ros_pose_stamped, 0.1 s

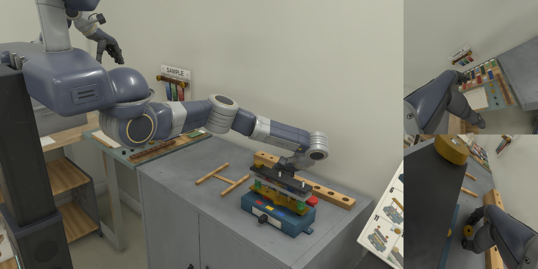R 591 -287 919, 0 0 -100, 24 97 0, 42, tips 15 18 125, 23 75 126, 6 76 125, -10 41 66, -21 39 59. L 323 330 1303, 0 -1 -100, -97 -26 0, 96, tips 15 12 123, 21 -106 124, 4 -106 125, -13 -107 122, -28 -104 102. Base. Camera -254 -840 1555, 60 69 -40, 74 -67 -2
right_pose: {position: {x: 0.5908, y: -0.2872, z: 0.9193}, orientation: {x: 0.123, y: 0.992, z: -0.002, w: 0.001}}
right_gripper: {position: 0.0421}
right_thumb: {thumb_x: 0.0151, thumb_y: 0.0182, thumb_z: 0.1246}
right_index: {index_x: 0.0233, index_y: 0.0751, index_z: 0.1257}
right_middle: {middle_x: 0.0062, middle_y: 0.0755, middle_z: 0.1254}
right_ring: {ring_x: -0.0099, ring_y: 0.0406, ring_z: 0.0662}
right_little: {little_x: -0.0210, little_y: 0.0392, little_z: 0.0594}
left_pose: {position: {x: 0.3226, y: 0.3302, z: 1.3028}, orientation: {x: 0.794, y: -0.608, z: 0.001, w: 0.003}}
left_gripper: {position: 0.0960}
left_thumb: {thumb_x: 0.0150, thumb_y: 0.0120, thumb_z: 0.1231}
left_index: {index_x: 0.0211, index_y: -0.1057, index_z: 0.1242}
left_middle: {middle_x: 0.0040, middle_y: -0.1062, middle_z: 0.1253}
left_ring: {ring_x: -0.0125, ring_y: -0.1069, ring_z: 0.1215}
left_little: {little_x: -0.0281, little_y: -0.1044, little_z: 0.1022}
base: {forward: 0.0000, left: 0.0000, turn_left: 0.000}

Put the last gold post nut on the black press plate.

right_pose: {position: {x: 0.5909, y: -0.2874, z: 0.9176}, orientation: {x: 0.122, y: 0.992, z: -0.002, w: 0.001}}
right_gripper: {position: 0.0426}
right_thumb: {thumb_x: 0.0152, thumb_y: 0.0182, thumb_z: 0.1247}
right_index: {index_x: 0.0233, index_y: 0.0751, index_z: 0.1258}
right_middle: {middle_x: 0.0060, middle_y: 0.0762, middle_z: 0.1253}
right_little: {little_x: -0.0215, little_y: 0.0393, little_z: 0.0590}
left_pose: {position: {x: 0.3226, y: 0.3304, z: 1.3027}, orientation: {x: 0.794, y: -0.608, z: 0.001, w: 0.003}}
base: {forward: 0.0000, left: -0.0001, turn_left: -0.001}
